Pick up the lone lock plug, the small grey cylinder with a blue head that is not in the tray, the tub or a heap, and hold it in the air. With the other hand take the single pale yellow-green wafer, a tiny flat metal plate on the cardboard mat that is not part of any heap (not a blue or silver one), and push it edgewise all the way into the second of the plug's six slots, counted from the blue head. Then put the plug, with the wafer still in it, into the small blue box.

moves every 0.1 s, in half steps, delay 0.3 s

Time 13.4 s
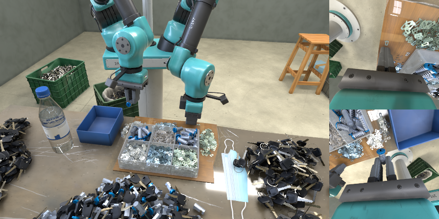C536 R475606404498600492405500531012 L527626397497600501486500401000

L532502496
L538500495
L534500497
L532502496
L533502494
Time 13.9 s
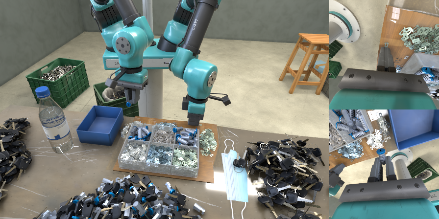C536 R475606404498600492405500531012 L530627396497600501486500401000

L531502494
L530502496
L520502497
L510502499
hold
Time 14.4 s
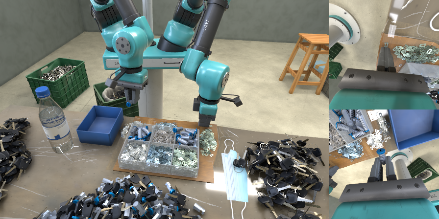C536 R475606404498600492405500531012 L539627395497600501486500401000

hold
hold
L506502500
L512502499
L510502499
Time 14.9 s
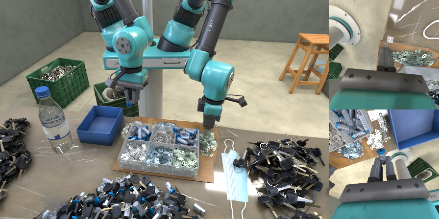C536 R475606404498600492405500531012 L542627395497600501486500401000

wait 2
L500500500
L500498500
L500494500500500500514
L508494499
L520498497500500496500
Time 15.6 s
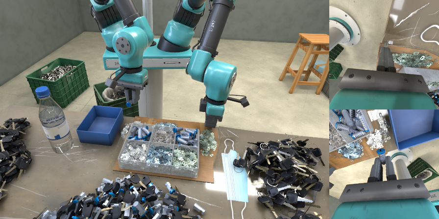C536 R475606404498600492405500531012 L544627394497600501485500401000

L540502495500500494500
L553502492498500494500
L547502493498500496500
L530502496500500496500
L514500497
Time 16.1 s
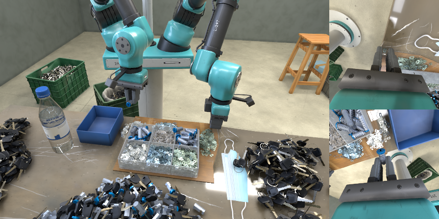C536 R475606404498600492405500531012 L550626394500600501485501401014

L506500498
hold
hold
hold
L500502502
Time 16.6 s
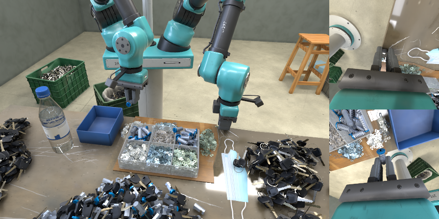C536 R475606404498600492405500531012 L556627393502600501486501401014

L502502502498500498500
L502504500
L500504500
L498504500
hold
L498500500
L498500500500500500486
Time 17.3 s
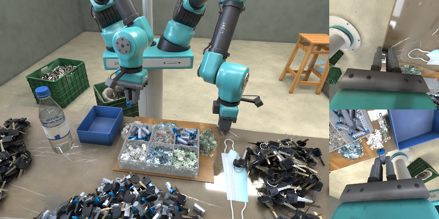C536 R475606404498600492405500531012 L556627393503600500486500401014

hold
hold
hold
hold
hold
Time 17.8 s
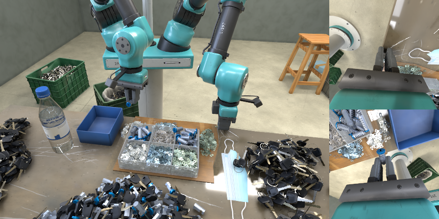C536 R475606404498600492405500531012 L556627393503600500486500401007

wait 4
R502500500500496500500 L502490500
R504498500502490500500 L502480500500502500500
R510498501504484498500 L498472502502514502500
R514498501504478496500 L494468506504530506500
R518498501506468496500 L487462507503548512500
R520496501508460495500 L483458511503560516500
R524496502509456491500 L481456513501564520500
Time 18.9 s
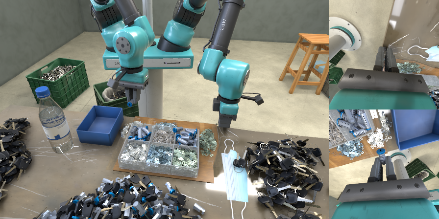C536 R476606404499600494403500524012 L556624393502600500481501402007

R526494502507454488500 L479456512498568524500
R528494502505452486500 L481454511494568526500
R528494502505452484500 L479454511490568527500
R528496502503452482500 L479454511484566529500
R528494500501452480500 L479456511480566529500
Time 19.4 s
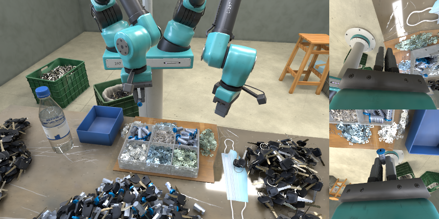C536 R482605404507600501401507488012 L552613396488599503434494425007

R528494500499452480500 L481454511474564530500
R526494502498454478500 L479454511470564532500
R528494502496454474500 L479452509466562532500
R528494500494454471500 L479454509460560529500
R528494500490456471500 L479454509454556531500
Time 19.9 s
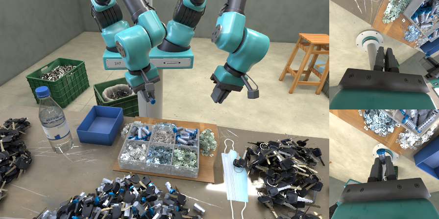C536 R490603404522597510419523447012 L546600399464593502408465480007

R528492500488456471500 L477456508450554530500
R528494500486458471500 L477460508448550528500
R528494502484458469500 L475464506444548526500
R528492502480460466500 L471466506440544524500
R528492500479462464500 L464468505440542524500
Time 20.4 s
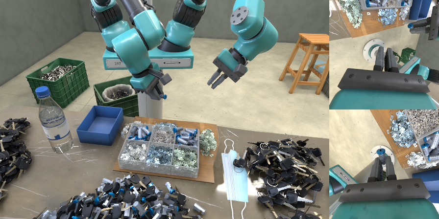C536 R498601405541590516455535418012 L540588402439579495428447545007

R526492500478466466500 L438478503446540520500
R524494500478468470500 L414490500455536517500
R520494499480476476500 L414502498467528514500
R516496499483482481500 L430512499475522510500
R510496499487488485500 L454516499
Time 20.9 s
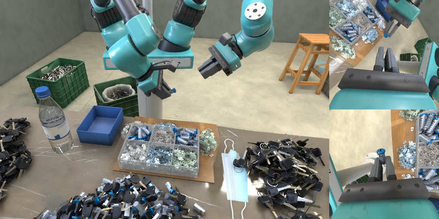C536 R505600405560578518497525403012 L529579403419558487466472590007

R506498500493492491500 L474518498
R502500500496496496500 L490510499500500500500
hold
hold
hold
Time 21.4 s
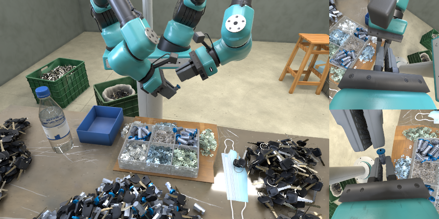C536 R509598405569570518515510402012 L513582403414549491482487598007

hold
L490502495
L483506491500498498500
L478512492502498496500
L480514495502500496500
L484516497
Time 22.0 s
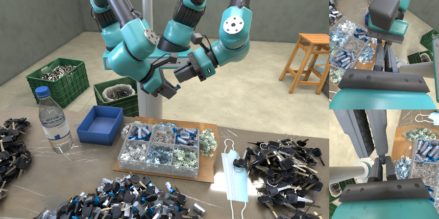C536 R509598404570569518516509402012 L511582402414550491482487598007

L490514499
L496508502
hold
L500500500
hold
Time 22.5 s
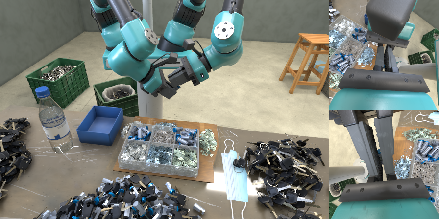C536 R509598405570569518516509402012 L507586401415551491482487597007

hold
L500504500500498500500
L502506500
L502504500500498498500
L502502500500500496500
L502500500500502496500
L504500500500500496500
L502500500500500496500
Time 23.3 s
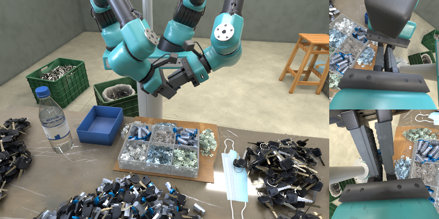C536 R509599405570569518516509402012 L508587401415552490480487597007

hold
hold
hold
hold
L502500500500500496500
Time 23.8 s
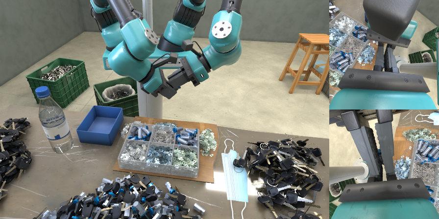C536 R509598405570569518516509402012 L508587401417554490481487597007

L500500502501502492500
L498502502501504488500
L498504500501504484500
L498504500501502486500
L498502500501502490500
L500502500501502492500
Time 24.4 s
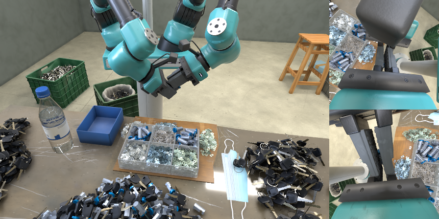C536 R509598405570569518516509402012 L507587401420560492481488598007

L502502500499502492500
L502504502499502492500
L500504502498504494500
L500502500
L500500500500500498500
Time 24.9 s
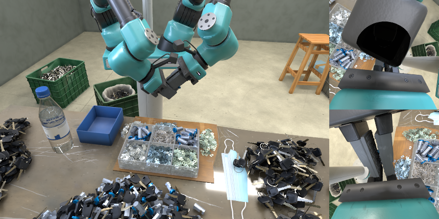C536 R509598405570569518516509402012 L507588402426567494482490598007

hold
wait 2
L502502498
L504504498498502500500
hold
L504504500498502500500
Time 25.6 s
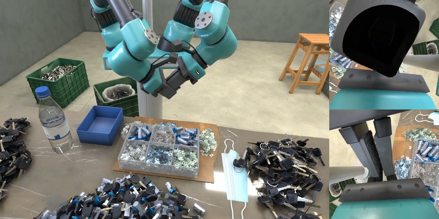C536 R509598405570569518516509402012 L507588402428569494483490598007

hold
hold
hold
hold
hold
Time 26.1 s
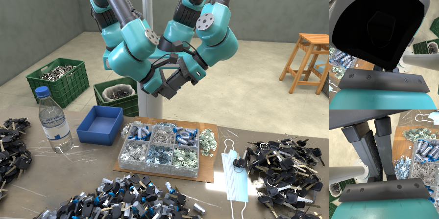C536 R509599404570570518516509402012 L508589402427568495485491598007

L500500498500500498500
L500500498500498498510
L500500498500498498505
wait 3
L496496500500502496500
L494494500500504494500
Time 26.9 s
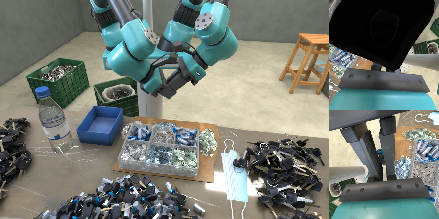C536 R509598404570569518516509402012 L508589402428569494484491598012

L494494500502504494500
L496496502502502494500
L495498508
L497498516
L497500516
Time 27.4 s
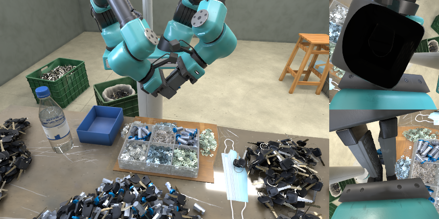C536 R509598405570569518516509402012 L507588401430572496485491598012

L499500512
L502502506
L504504502
L504506500
L506506502
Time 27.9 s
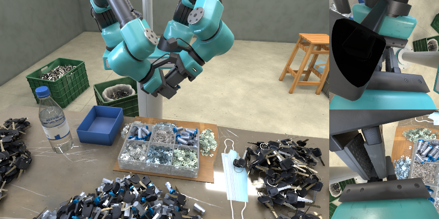C536 R509598404570569518516509402012 L506588404432573497485491598012

L508508503
L508508503
L506506500
hold
L504504500
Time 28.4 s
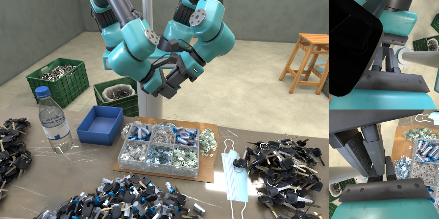C536 R509599405570570518516509402012 L507589405431573497485491598012

hold
L500500498
L494496498
L492492497
L492492497
L494494498
hold
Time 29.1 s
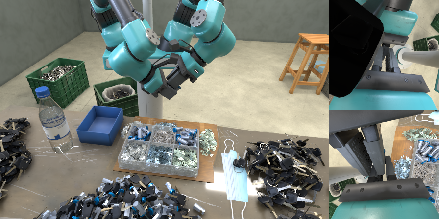C536 R509599404570570518516509402012 L507589405431573497485491598012

hold
hold
R494506500 L506494500
R484512499 L514486501
R470514496502502506500 L526476502
R456510493503504516500 L538466503500500500540
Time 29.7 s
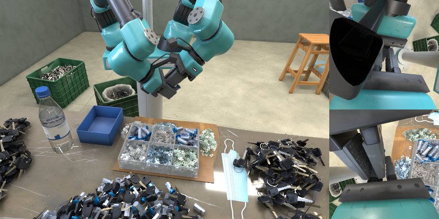C536 R509598405570569518516509402012 L506588405432573497485491598012

R435504487504506528500 L556460504500500500540
R413502482503510536500 L568462505500500500540
R401502479501514542500 L566468505500500500540
R395502476499516544500 L554476504500500500538
R393500476497518544500 L538484503
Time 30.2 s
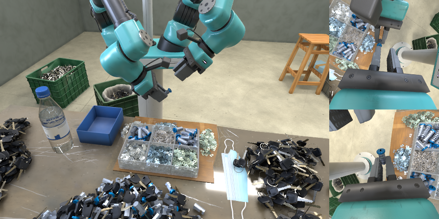C536 R499601403562576518512513402012 L515580405432573497485491598024

R393502476495520544500 L522492502
R392500474493522542500 L510496501
R394500474491522539500
R401506477489522535500 L500500500
R413516480488520531500
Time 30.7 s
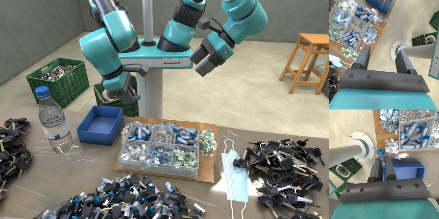C536 R471602397531595510492513401012 L528575406431573496485491598069

R441532488491512519500
R466548494497506508500
R486558497
R496560500
R500558500
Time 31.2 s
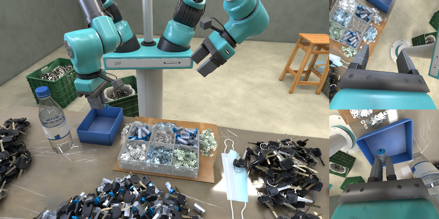C536 R447605392503600499472500404012 L528574406432573496485491598071

R500556500
R500544500
R502528500
R500512500
hold
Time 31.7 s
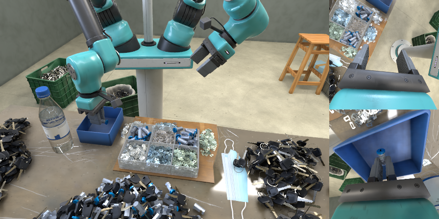C536 R445621392502600500471500404012 L528574406432573496485491598071

hold
R500500500
hold
R500506500
R500510500
R500510500
R500508500
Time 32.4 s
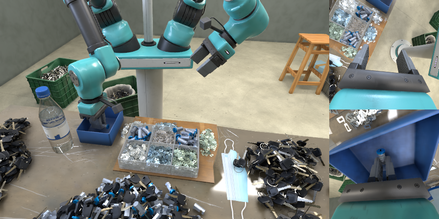C536 R446625392502600499471500404012 L528574406432573496485491598071

R500510500
R500500500
hold
hold
hold
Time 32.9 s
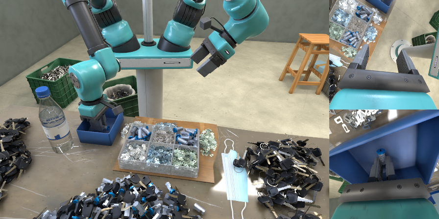C536 R446626392503600499472500404012 L528574406432573496485491598071

hold
hold
R498500500498500500512
R498498500
R500488500500500500500
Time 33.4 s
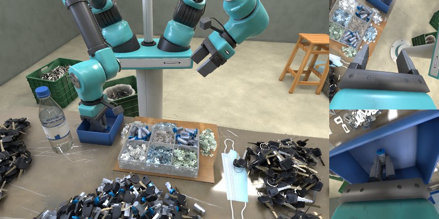C536 R446626392502600499471500404012 L528574406432573496485491598071

R502476500500500500540
R500452500500500500540
R500432500500500500537
R500422500
R500428500
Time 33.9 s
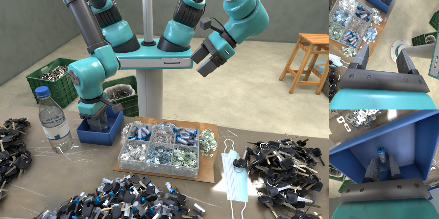C536 R446624392502600499471499404032 L528574406432573496485491598071

R500444500
R502466500
R500484500
hold
hold
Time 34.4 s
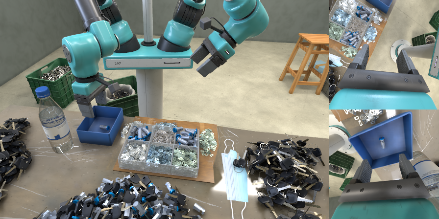C536 R446606392503600499471499404069 L528574406432573497485491598071

hold
hold
hold
hold
hold
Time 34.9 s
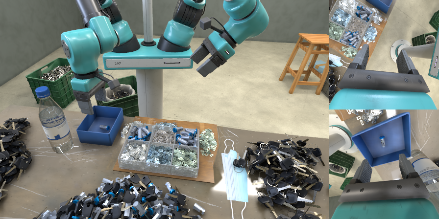C536 R446604392503600499471499404069 L528574406432573496485491598071

hold
hold
hold
hold
hold
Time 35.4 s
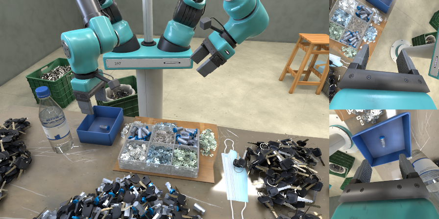C536 R446604392503600499471499404069 L528574406432573496485491598071

done
